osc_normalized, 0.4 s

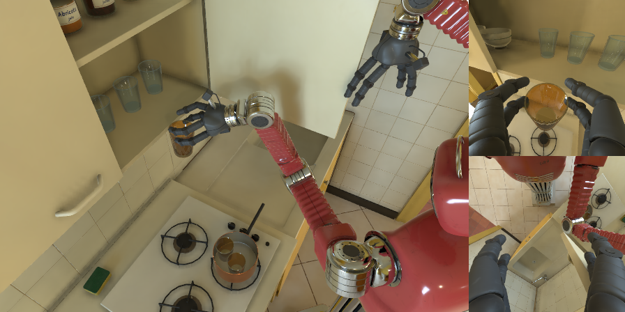R 322 62 1778, 0 0 -100, 0 100 0, 126, tips 18 -74 147, 18 74 147, -18 74 147, -18 -74 147. L 472 551 1658, 40 85 -35, 90 -43 0, 56, tips 18 36 147, 18 -36 147, -18 -39 147, -18 39 147. Camera -200 576 2232, 66 -18 -73, -27 -96 0

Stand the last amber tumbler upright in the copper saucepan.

[0.000, 0.000, 0.000, 0.000, 0.000, 0.000, -1.00, 0.000, 0.000, 0.000, 0.000, 0.000, 0.000, 0.000, 0.000, 0.000, 0.000, 0.000, 0.000, -0.095, -0.102, -0.563, 0.000, 0.007, 0.107, 0.11, 0.000, 0.000, 0.000, 0.000, 0.000, 0.000, 0.000, 0.018, -0.006, 0.000, -0.015, -0.007]
